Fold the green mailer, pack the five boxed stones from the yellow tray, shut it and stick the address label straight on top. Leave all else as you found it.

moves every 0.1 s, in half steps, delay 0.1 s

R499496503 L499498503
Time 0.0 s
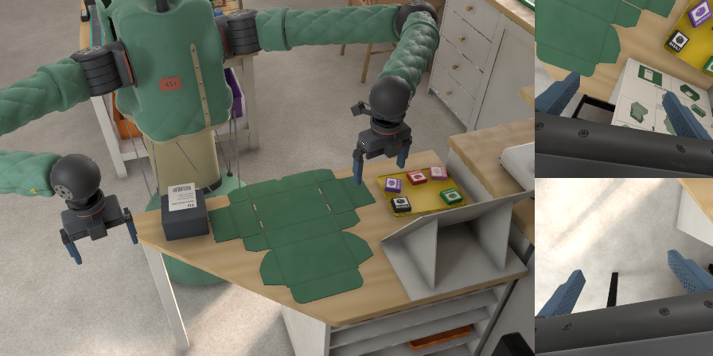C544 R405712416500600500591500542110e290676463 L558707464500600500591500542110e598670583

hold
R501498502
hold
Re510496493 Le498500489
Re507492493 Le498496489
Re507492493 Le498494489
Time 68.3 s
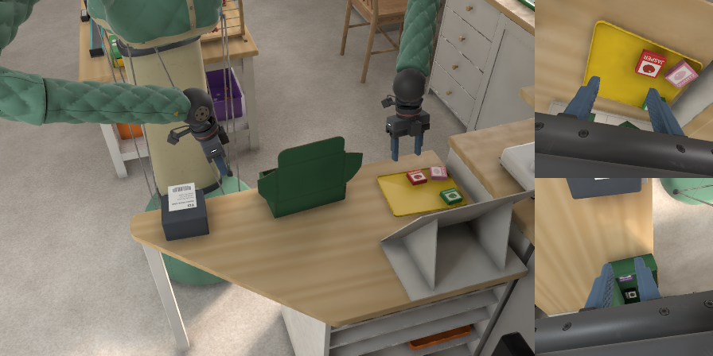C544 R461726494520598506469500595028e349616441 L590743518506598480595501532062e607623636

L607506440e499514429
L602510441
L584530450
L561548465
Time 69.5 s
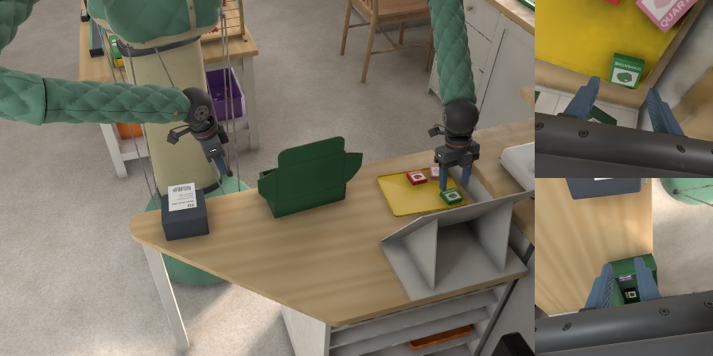C544 R461726494520598506469500595028e348616441 L622756500507598480595500533062e605631616

L498530501e493520467
L498534501
L498530501500502500500
L497524502
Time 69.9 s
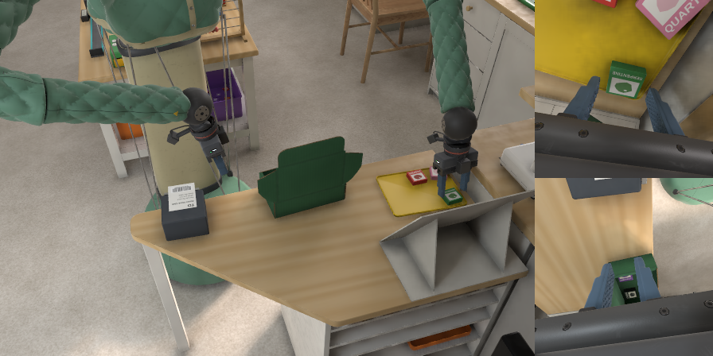C544 R461726494520598506469500595028e348616441 L622764500506598480595500532062e605633613

L498510501
L497500502
hold
L497496502500500500477
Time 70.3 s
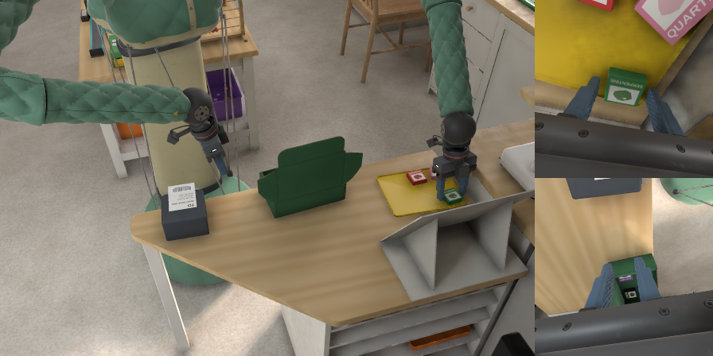C544 R461726494520598506469500595028e348616441 L622766500506598480595500531062e604635612

L498496501
hold
hold
hold
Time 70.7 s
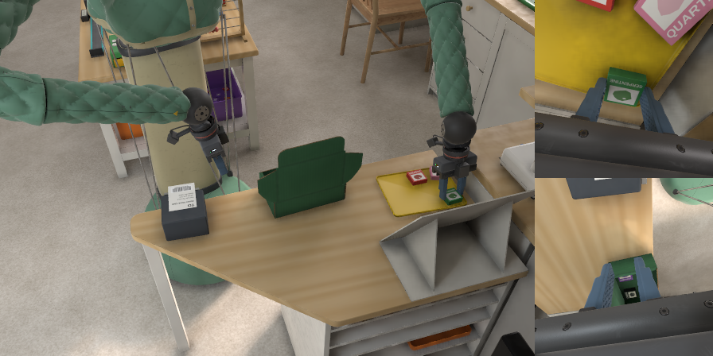C544 R461726494520598506469500595028e348616441 L622766500506598480595500531045e604635612

hold
L497496502499500498493
hold
hold
hold
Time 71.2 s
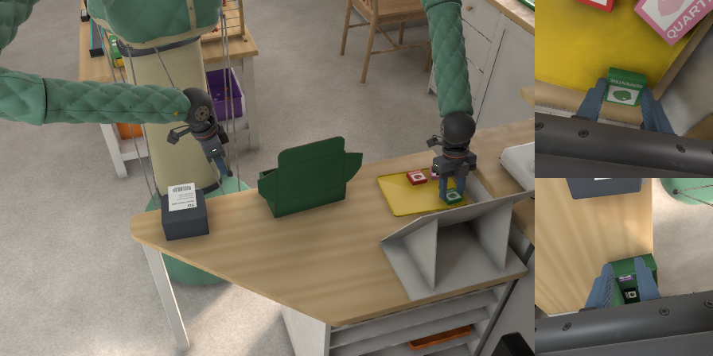C544 R461726494520598506469500595028e348616441 L622766500507598480595500531045e604635612

L497480499
L496460501
L482426502
L462408508e510460522
L428414514
